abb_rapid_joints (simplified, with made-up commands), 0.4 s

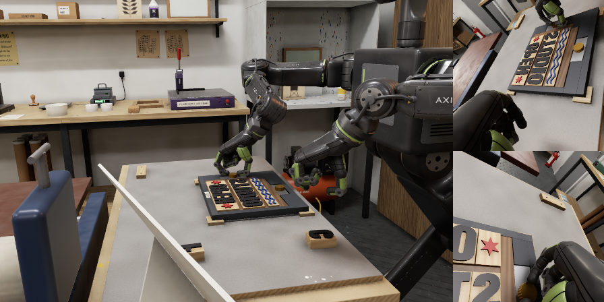R joints 90 30 -105 118 51 -95 121, 453 -118 32, 0 0 -100, 86 -51 0, 10, tips 17 29 107, 19 64 108, 6 45 63, -10 42 56, -22 42 51. L joints 122 84 -123 134 88 -50 5, 358 241 106, 0 0 -100, -71 71 0, 21, tips 16 -22 107, 17 -71 108, 6 -44 74, -10 -40 66, -21 -39 59. Torso joints 383. Base. Camera 657 906 386, -17 -95 -26, -98 18 -2
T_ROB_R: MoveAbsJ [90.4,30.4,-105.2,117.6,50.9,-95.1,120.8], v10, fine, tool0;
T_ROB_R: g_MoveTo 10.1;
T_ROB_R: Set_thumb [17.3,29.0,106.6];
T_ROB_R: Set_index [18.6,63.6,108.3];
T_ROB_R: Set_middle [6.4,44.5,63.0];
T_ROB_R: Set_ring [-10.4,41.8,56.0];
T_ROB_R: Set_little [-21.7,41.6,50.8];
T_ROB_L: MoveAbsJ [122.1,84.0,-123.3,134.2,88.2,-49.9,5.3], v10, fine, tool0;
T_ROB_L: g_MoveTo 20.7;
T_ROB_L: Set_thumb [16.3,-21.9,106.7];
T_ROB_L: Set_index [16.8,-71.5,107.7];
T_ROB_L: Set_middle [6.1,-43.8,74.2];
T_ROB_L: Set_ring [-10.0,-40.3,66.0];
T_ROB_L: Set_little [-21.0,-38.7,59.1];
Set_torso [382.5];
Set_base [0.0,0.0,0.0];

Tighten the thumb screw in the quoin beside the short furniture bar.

T_ROB_R: MoveAbsJ [90.6,31.2,-105.6,118.3,50.0,-93.5,118.5], v10, fine, tool0;
T_ROB_R: g_MoveTo 13.8;
T_ROB_R: Set_thumb [17.2,25.5,106.6];
T_ROB_R: Set_index [18.2,66.8,108.3];
T_ROB_R: Set_middle [6.4,44.6,62.9];
T_ROB_R: Set_ring [-10.3,41.3,55.5];
T_ROB_R: Set_little [-21.3,41.6,50.7];
T_ROB_L: MoveAbsJ [122.0,84.0,-123.3,134.1,88.2,-49.8,5.3], v10, fine, tool0;
T_ROB_L: g_MoveTo 21.3;
T_ROB_L: Set_thumb [16.3,-21.8,106.7];
T_ROB_L: Set_middle [6.1,-44.0,73.5];
T_ROB_L: Set_ring [-10.0,-40.3,65.3];
T_ROB_L: Set_little [-20.7,-38.8,59.1];
